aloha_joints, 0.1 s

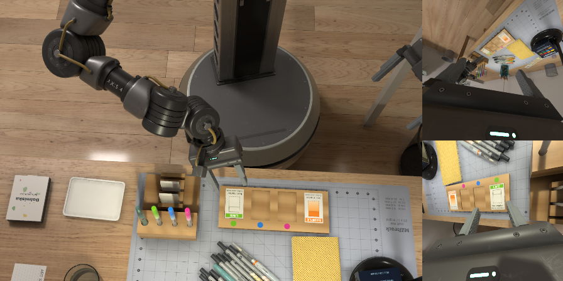R joints 34 40 -54 104 -51 -45 -58, 524 -210 87, 46 25 -85, -9 -94 -32, 58. L joints 101 43 -108 119 -42 1 92, 498 126 320, 15 -55 -82, 96 26 0, 110. Torso joints 824. Camera 887 -320 1221, -39 7 -92, 20 98 -1
[1.758, 0.743, -1.882, 2.081, -0.735, 0.016, 1.600, 1.00, 0.589, 0.705, -0.943, 1.823, -0.894, -0.786, -1.008, 0.53, 0.824]

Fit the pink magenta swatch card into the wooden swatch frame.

[1.758, 0.743, -1.882, 2.081, -0.735, 0.015, 1.600, 1.00, 0.376, 0.811, -0.953, 1.939, -0.352, -0.749, -1.458, 0.53, 0.824]
